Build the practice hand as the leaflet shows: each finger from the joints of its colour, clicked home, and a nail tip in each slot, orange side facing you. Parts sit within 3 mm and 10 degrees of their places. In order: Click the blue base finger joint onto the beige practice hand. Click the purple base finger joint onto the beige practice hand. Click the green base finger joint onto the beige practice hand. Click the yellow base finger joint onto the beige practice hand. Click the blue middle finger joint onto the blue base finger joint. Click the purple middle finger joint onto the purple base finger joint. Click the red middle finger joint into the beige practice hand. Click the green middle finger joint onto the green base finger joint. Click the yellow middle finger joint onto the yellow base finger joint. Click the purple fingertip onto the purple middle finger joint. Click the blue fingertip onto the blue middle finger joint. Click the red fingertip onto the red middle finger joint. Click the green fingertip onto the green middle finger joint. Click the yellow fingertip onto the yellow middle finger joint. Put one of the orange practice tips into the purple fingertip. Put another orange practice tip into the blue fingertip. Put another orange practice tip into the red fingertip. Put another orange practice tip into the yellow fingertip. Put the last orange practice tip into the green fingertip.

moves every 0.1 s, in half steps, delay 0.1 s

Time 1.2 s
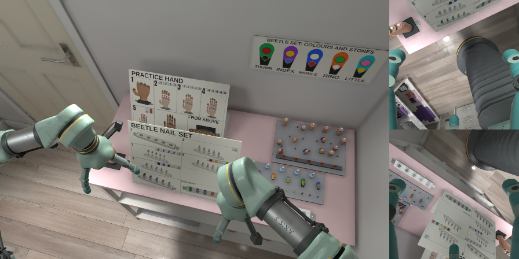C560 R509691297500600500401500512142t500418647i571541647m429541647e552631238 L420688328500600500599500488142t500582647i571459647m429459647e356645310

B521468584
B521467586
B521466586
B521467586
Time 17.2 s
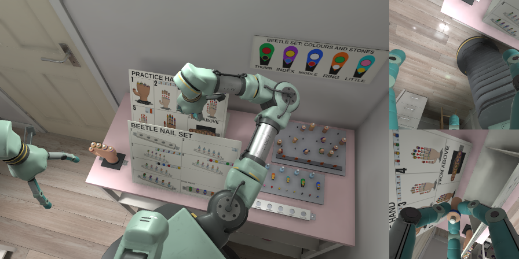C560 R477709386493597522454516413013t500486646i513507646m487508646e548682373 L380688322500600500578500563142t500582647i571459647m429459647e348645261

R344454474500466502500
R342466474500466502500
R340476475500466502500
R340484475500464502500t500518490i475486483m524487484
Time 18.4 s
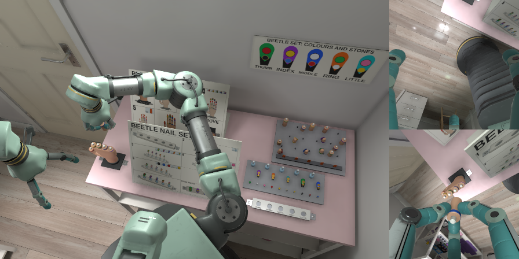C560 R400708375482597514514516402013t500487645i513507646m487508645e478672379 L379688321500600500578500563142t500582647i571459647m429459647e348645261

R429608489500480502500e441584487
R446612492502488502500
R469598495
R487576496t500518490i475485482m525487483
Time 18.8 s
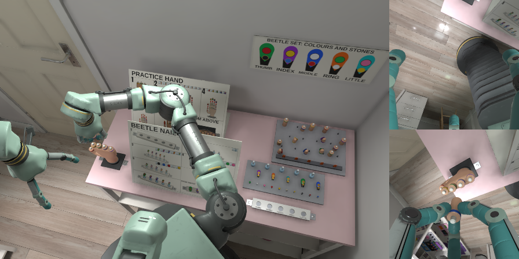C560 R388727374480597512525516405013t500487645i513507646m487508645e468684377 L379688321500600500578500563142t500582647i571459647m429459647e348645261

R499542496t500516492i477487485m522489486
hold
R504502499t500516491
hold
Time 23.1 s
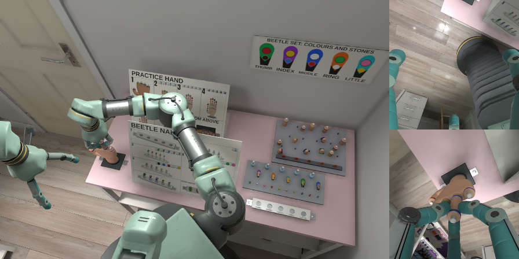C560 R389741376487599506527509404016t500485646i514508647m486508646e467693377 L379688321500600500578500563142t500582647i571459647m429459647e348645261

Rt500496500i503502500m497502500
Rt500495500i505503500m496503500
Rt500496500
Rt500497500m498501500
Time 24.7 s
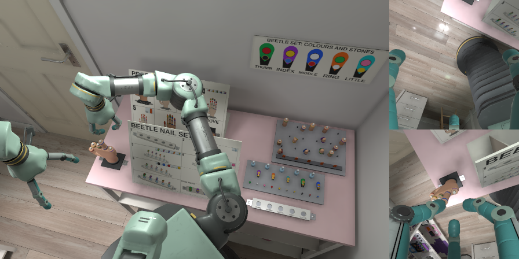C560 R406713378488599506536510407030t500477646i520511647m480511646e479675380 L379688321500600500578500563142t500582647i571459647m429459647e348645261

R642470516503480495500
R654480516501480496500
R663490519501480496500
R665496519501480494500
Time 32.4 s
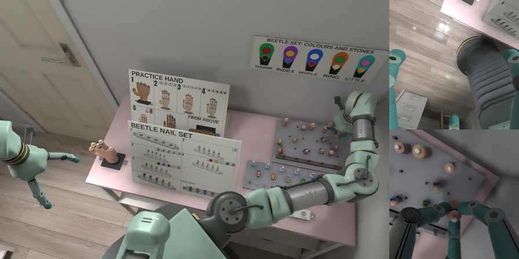C560 R615759387508599510595495471012t500486646i512507646m487508646e593699313 L380688322500600500578500563142t500582647i571459647m429459647e348645261

R341450507500518502500e499492508
R339452507500518502500e494496527
R337454509500518502500e489492546
R337454509498520502500e485488559
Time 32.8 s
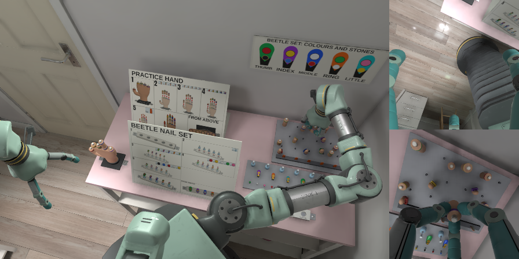C560 R591752389509599509592496462012t500486646i512507646m487508646e593698313 L380688322500600500578500563142t500582647i571459647m429459647e348645261

R337454509500520502500e479488572
R339454507498520500500e473486583
R339452507500518500500e463484597
R339448505500518500500e454480604
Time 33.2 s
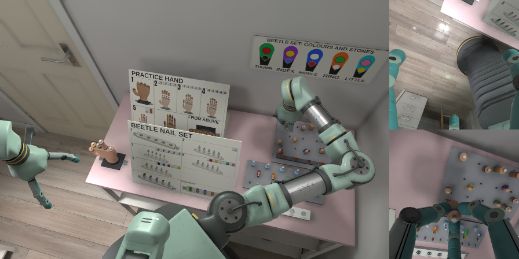C560 R564745391509599508587496451012t500486646i512507646m487508646e590696324 L380688322500600500578500563142t500582647i571459647m429459647e348645261

R340446501500518502500e444480608
R342440497500520502500
R345438492498520502500
R346434488498520500500
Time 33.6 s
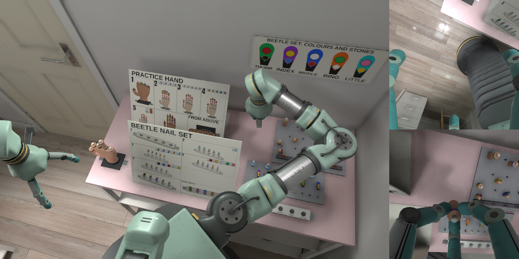C560 R536736392510599507581496442012t500486646i512507646m487508646e582692342 L380688322500600500578500563142t500582647i571459647m429459647e348645261

R348430484498520500500
R349426479500518500500
R351426477500518502500
R352424475500518502500e378440584
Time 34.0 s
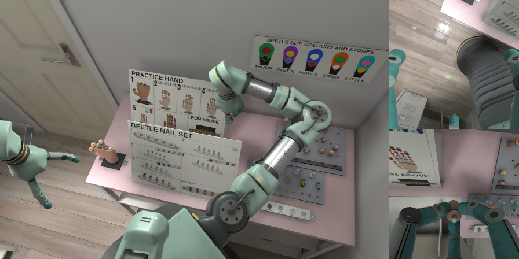C560 R510725390511599506574496433012t500486646i512507646m487508646e566685360 L380688322500600500578500563142t500582647i571459647m429459647e348645261

R352424475500520502500e370430573
R352426475500520500500e362424562
R350430475500520500500e354428551
R346438474500518500500e348432540
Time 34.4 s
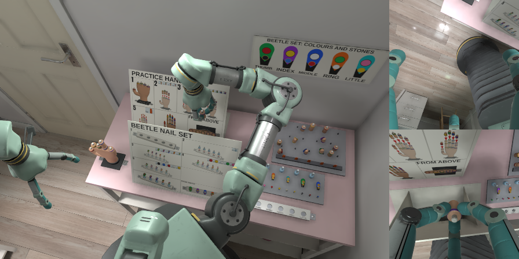C560 R485713387511599505566496425012t500486646i512507646m487508646e545674374 L380688322500600500578500563142t500582647i571459647m429459647e348645261

R342448474500518500500e345444530
R340458473500518502500
R338468473500520502500
R338478473500520502500
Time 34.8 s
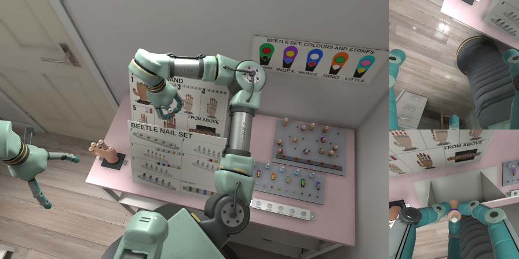C560 R458703383512599503557496418012t500486646i512507646m487508646e519663380 L380688322500600500578500563142t500582647i571459647m429459647e348645261

R336488473500520502500m530480475
R338498473500518502500
R342508472500518502500
R359520476500518500500
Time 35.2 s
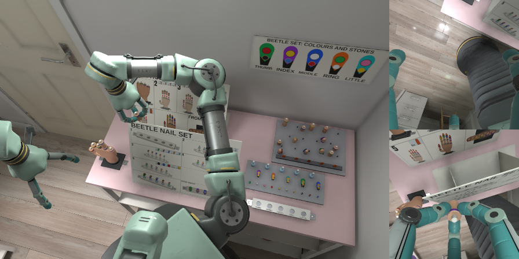C560 R430701379512599501547496412012t500486646i512507646m487508646e491660379 L380688322500600500578500563142t500582647i571459647m429459647e348645261

R377530479500520500500
R400542483502520502500
R417554487502518502500
R435574488502518502500
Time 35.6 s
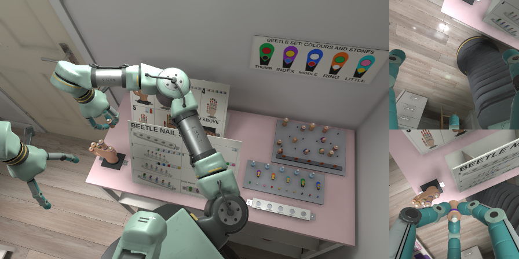C560 R407706376513599500537495407012t500486646i512507646m487508646e469662373 L379688321500600500578500563142t500582647i571459647m429459647e348645261

R448594490500516502500e442580491
R458616492500512502500e457596497
R467626495e465602497
R479612495
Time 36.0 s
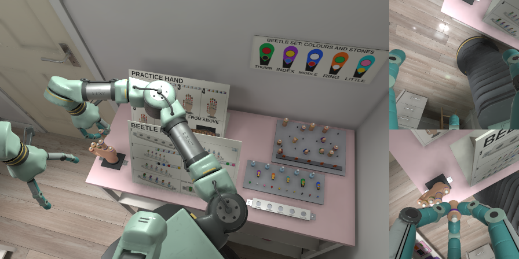C560 R397721374512599499528495404012t500486646i512507646m487508646e459674371 L379688321500600500578500563142t500582647i571459647m429459647e348645261

R491584497
R499546496
hold
hold
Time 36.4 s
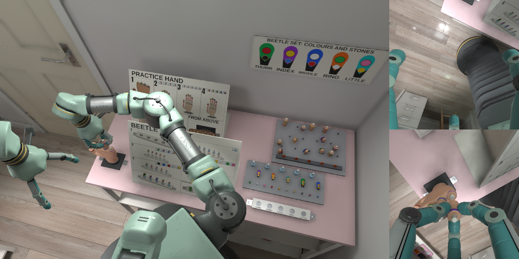C560 R394737374512599499527495404012t500486646i512507646m487508646e457686372 L379688321500600500578500563142t500582647i571459647m429459647e348645261

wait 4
R504498499
hold
R504498499
R504498499
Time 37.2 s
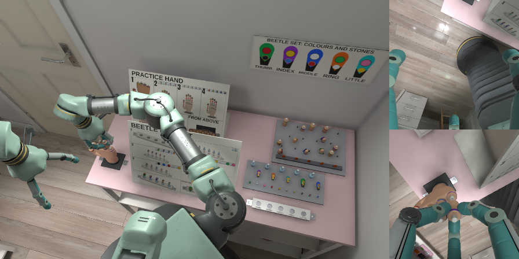C560 R394738374512599499527496404012t500486646i512507646m487508646e457686372 L379688321500600500578500563142t500582647i571459647m429459647e348645261

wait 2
R506504501499502508500
R510512500498502514500
R511518502498502514500
R506518501
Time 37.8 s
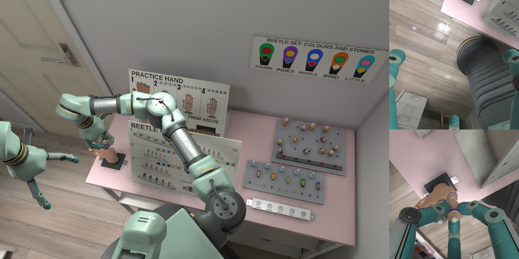C560 R394739374509600499527496404012t500486646i512507646m487508646e460688373 L379688321500600500578500563142t500582647i571459647m429459647e348645261

R504516499
R501516496
R501514496
R502510498
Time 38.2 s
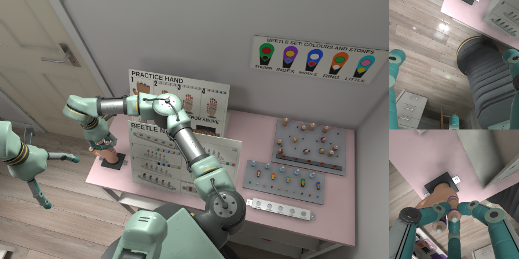C560 R395742375505600498526497404012t500486646i512507646m487508646e462692375 L379688321500600500578500563142t500582647i571459647m429459647e348645261

R502506498
hold
hold
hold
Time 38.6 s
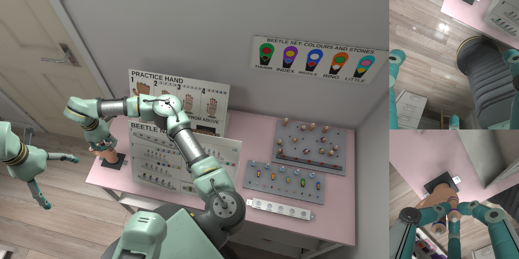C560 R395744374505600498526497404012t500486646i512507646m487508646e462693374 L379688321500600500578500563142t500582647i571459647m429459647e348645261

R504508499
R504514499
R504520499
R504524499
hold
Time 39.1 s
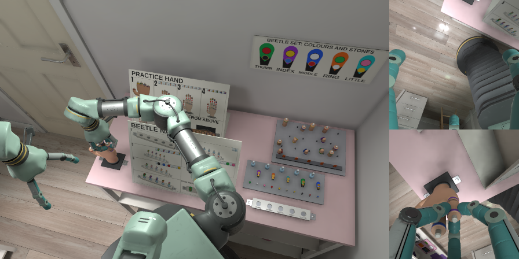C560 R395744374504600498526497404012t500486646i512507646m487508646e462694374 L379688321500600500578500563142t500582647i571459647m429459647e348645261

R504516499i471483477m530481474
R504502499
R504494499
hold
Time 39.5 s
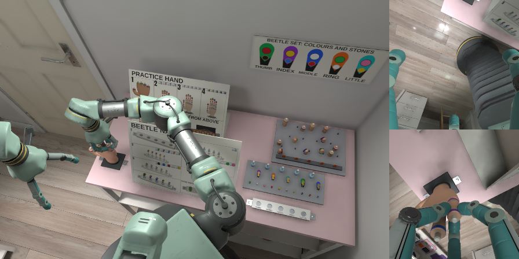C560 R395745374504600498526497404012t500486646i511507646m487508646e462694374 L379688321500600500578500563142t500582647i571459647m429459647e348645261

R504494499
hold
hold
Rt500513494i484490491m517489490
Rt500501500i499500500m501500500
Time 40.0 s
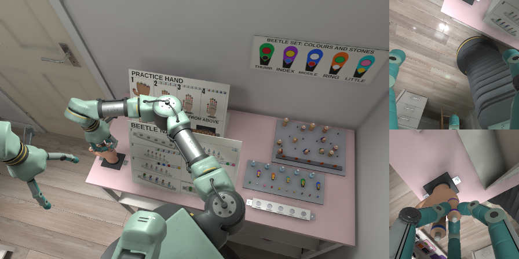C560 R395745374505600498526497404012t500486646i511507646m487508646e462694374 L379688321500600500578500563142t500582647i571459647m429459647e348645261

Rt500499500i501501500m499501500
Rt500498499i502501499m498501499
Rt500497499i503501499m498501499
Rt500494500i506503500m496502500
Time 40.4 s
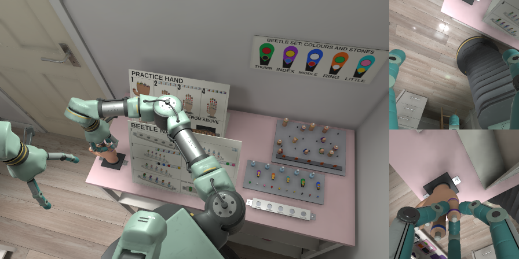C560 R395745375505600498526497404018t500483646i513509646m484510646e462694375 L379688321500600500578500563142t500582647i571459647m429459647e348645261

Rm496502500
hold
Ri502501500
Rt500499500
R502486498
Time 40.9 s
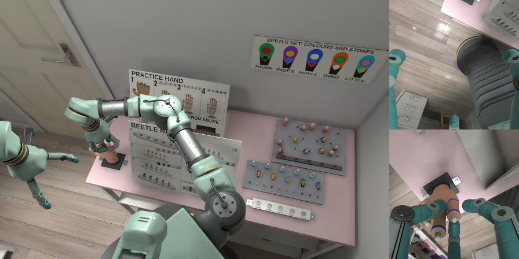C560 R395745375505600498526497404029t500478646i519511646m480512646e462694375 L379688321500600500578500563142t500582647i571459647m429459647e348645261

R502466498
R506432499
R516396499500504500500
R529372502502510500500
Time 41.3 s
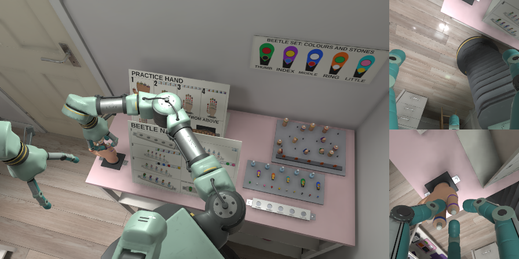C560 R395739375505600498526497404030t500477646i519512646m480512646e462691375 L379688321500600500578500563142t500582647i571459647m429459647e348645261

R537368502502518500500
R547382503504526499500
R555400503504530499500
R570420507504534499500
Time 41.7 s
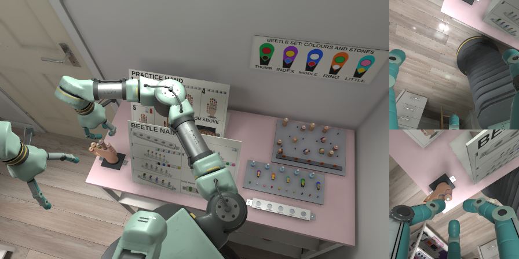C560 R401718375505600499516499401030t500477646i519512646m480512646e466676376 L379688321500600500578500563142t500582647i571459647m429459647e348645261

R582436509504536499500
R599450513504536497500
R618462514504534497500e605476522
R634474517504534499500e623480521
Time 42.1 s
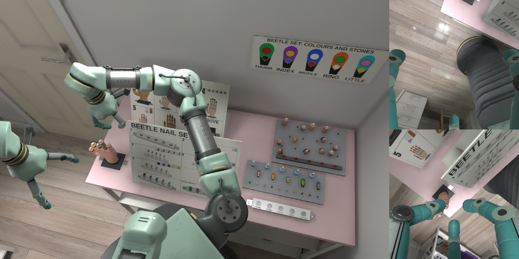C560 R415707377505600501495501400030t500477646i519512646m480512646e478669379 L379688321500600500578500563142t500582647i571459647m429459647e348645261

R649486519504534499500
R659496520504536499500
R663502521504536499500
R665510521506536499500
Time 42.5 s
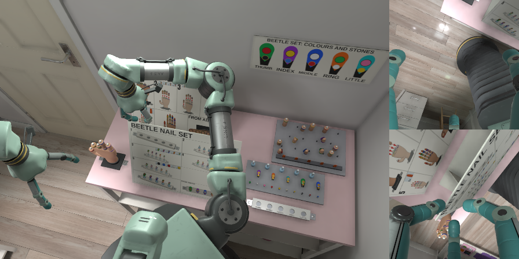C560 R441705381505600503474504403030t500477646i519512646m480512646e501667382 L380688321500600500578500563142t500582647i571459647m429459647e348645261

R663516521506534499500
R663524519506534499500
R661530519504534501500
R661536517504534501500
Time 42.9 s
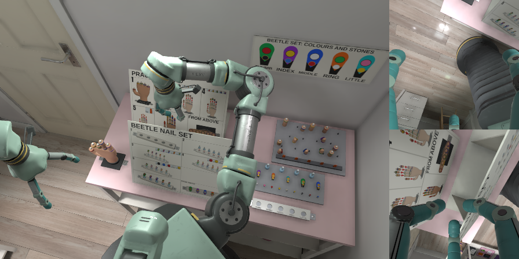C560 R469708385505600505455507411030t500477646i519512646m480512646e529671379 L380688322500600500578500563142t500582647i571459647m429459647e348645261

R659542518504536501500
R657546518506536499500
R655550518506536501500
R655552520506534501500
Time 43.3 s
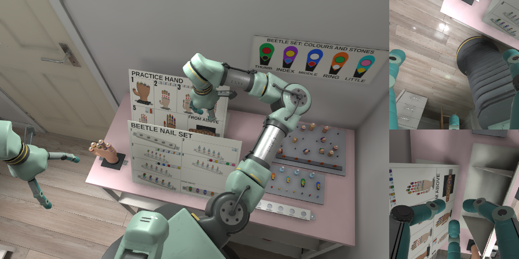C560 R496716389505600507437509422030t500477646i519512646m480512646e554679369 L380688322500600500578500563142t500582647i571459647m429459647e348645261

R653556522506534501500
R652558525506534501500
R648562529506534501500
R645568534507534503500
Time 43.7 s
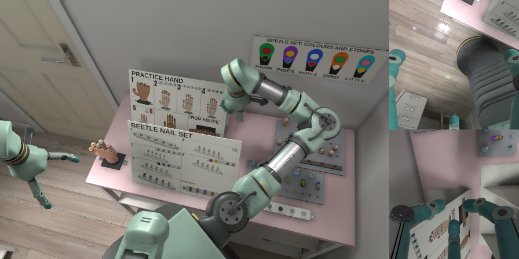C560 R522726393505599509423510437030t500477646i519512646m480512646e573688353 L380688322500600500578500563142t500582647i571459647m429459647e348645261

R642572538507534503500
R638578543509536503500
R635582548509536503500e527526451
R629588549509534503500e517530465
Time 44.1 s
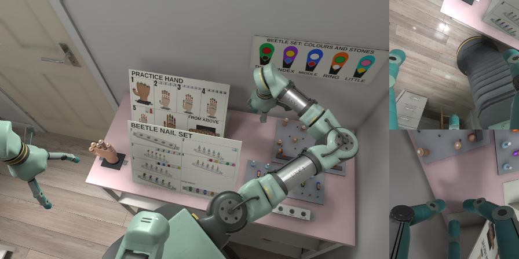C560 R546739400505599511412510454030t500477646i519512646m480512646e583693339 L380688322500600500578500563142t500582647i571459647m429459647e348645261

R625590551509532503500e509532478
R615592547507526503500e501524494
R600592541504518501500e495524505
R572582531
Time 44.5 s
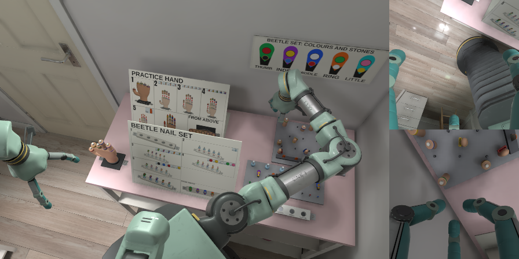C560 R568755409505599513405509471030t500477646i520512646m480512646e586698333 L380688322500600500578500563142t500582647i571459647m429459647e348645261

R539570518504504499500
R515548508
hold
R500506498
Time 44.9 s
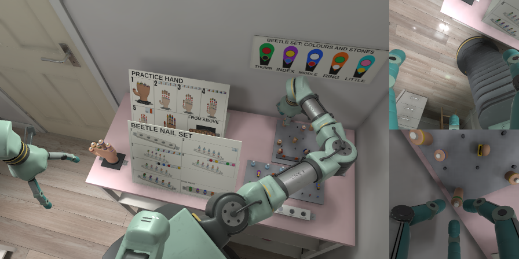C560 R575767412506599514404509474030t500477646i520512646m480512646e585700335 L380688322500600500578500563142t500582647i571459647m429459647e348645261

hold
hold
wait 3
R495494497
hold
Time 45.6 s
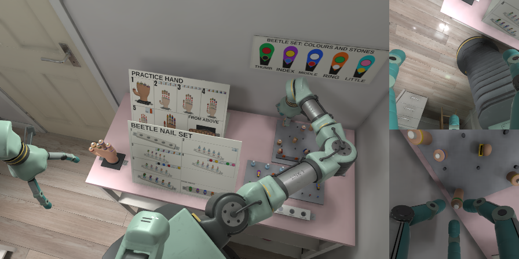C560 R575768412506599515404510474030t500477646i520512646m480512646e585701335 L380688322500600500578500563142t500582647i571459647m429459647e348645261

hold
hold
R499514496
R501532494
R501538494
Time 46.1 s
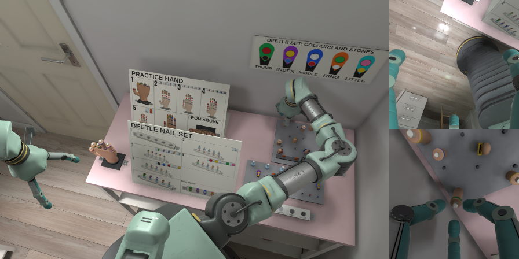C560 R575768412506599515404510474030t500477646i520512646m480512646e585701335 L380688322500600500578500563142t500582647i571459647m429459647e348645261

R501530496
R502516498
hold
hold
